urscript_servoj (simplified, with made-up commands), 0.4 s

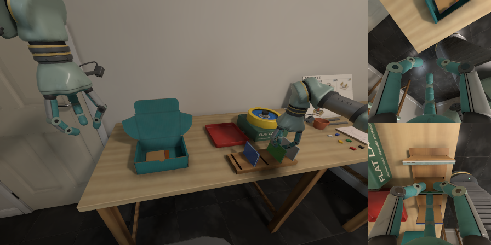R joints 107 66 -100 79 -125 120 2, 490 -508 93, 0 0 -100, -86 50 0, 20, tips 0 -18 147, 15 9 147, -17 10 146. L joints 133 34 -102 91 -100 127 -78, 450 183 295, 0 0 -100, 0 -100 0, 35, tips 0 26 147, 22 -12 146, -22 -13 147. Torso joints 283. Camera 114 -17 481, 84 -15 -52, -18 -98 0
right: servoj([1.8681, 1.1510, -1.7397, 1.3759, -2.1824, 2.0873, 0.0380])
right: rq_move(219)
right: set_thumb([0.000, -0.018, 0.147])
right: set_index([0.015, 0.009, 0.147])
right: set_middle([-0.017, 0.010, 0.146])
left: servoj([2.3151, 0.5944, -1.7810, 1.5958, -1.7451, 2.2197, -1.3596])
left: rq_move(193)
left: set_thumb([0.000, 0.026, 0.147])
left: set_index([0.022, -0.012, 0.146])
left: set_middle([-0.022, -0.013, 0.147])
set_torso([0.283])

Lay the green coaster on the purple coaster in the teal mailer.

right: servoj([1.8445, 1.1586, -1.7307, 1.3891, -2.1764, 2.0621, 0.0577])
right: rq_move(247)
right: set_thumb([0.000, -0.009, 0.147])
right: set_index([0.007, 0.004, 0.146])
right: set_middle([-0.011, 0.006, 0.147])
left: rq_move(192)
left: set_index([0.022, -0.013, 0.147])
